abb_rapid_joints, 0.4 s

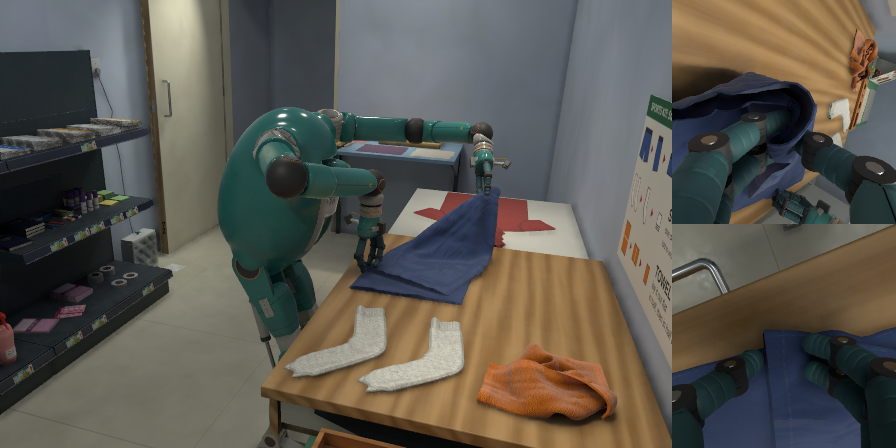R joints 69 86 -64 137 84 -77 -3, 327 -264 879, 0 3 -100, 32 95 3, 28, tips 0 -24 145, 12 22 146, -12 22 146. L joints 91 47 -59 73 -65 57 -42, 618 7 1039, 16 -75 -64, 12 -63 77, 0, tips 0 10 145, 12 -3 147, -12 -2 146. Torso joints 458. Base. Camera 616 -1621 1476, -26 91 -33, 96 28 3
T_ROB_R: MoveAbsJ [69.1,86.4,-63.7,136.6,83.8,-77.1,-3.1], vmax, fine, tool0;
T_ROB_R: g_MoveTo 28.4;
T_ROB_R: Set_thumb [0.0,-23.9,145.0];
T_ROB_R: Set_index [11.5,21.6,146.5];
T_ROB_R: Set_middle [-11.5,21.6,146.0];
T_ROB_L: MoveAbsJ [90.9,47.4,-59.4,72.8,-65.0,57.4,-42.3], vmax, fine, tool0;
T_ROB_L: g_MoveTo 0.0;
T_ROB_L: Set_thumb [0.0,10.0,144.6];
T_ROB_L: Set_index [11.5,-3.0,146.6];
T_ROB_L: Set_middle [-11.5,-2.5,146.2];
Set_torso [458.0];
Set_base [0.0,0.0,0.0];

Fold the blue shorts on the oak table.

T_ROB_R: MoveAbsJ [69.6,85.0,-63.7,136.3,83.6,-77.8,-2.2], vmax, fine, tool0;
T_ROB_R: g_MoveTo 16.6;
T_ROB_R: Set_thumb [0.0,-17.8,145.0];
T_ROB_R: Set_index [11.5,14.0,146.4];
T_ROB_R: Set_middle [-11.5,16.2,146.4];
T_ROB_L: Set_thumb [0.0,-12.9,131.6];
T_ROB_L: Set_index [11.5,16.8,135.6];
T_ROB_L: Set_middle [-11.5,16.1,136.1];
